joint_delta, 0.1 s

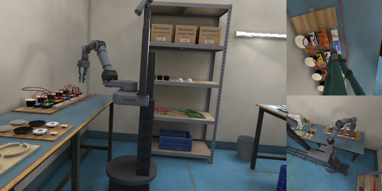R joints -8 51 28 77 -20 79 -8, 546 -268 925, 13 -6 -99, -85 -53 -8, 24. Torso joints 630. Base. Camera -146 1584 1124, 5 -99 -16, -100 -6 6

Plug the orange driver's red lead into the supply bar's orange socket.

R547425529423410670575500 B500500500
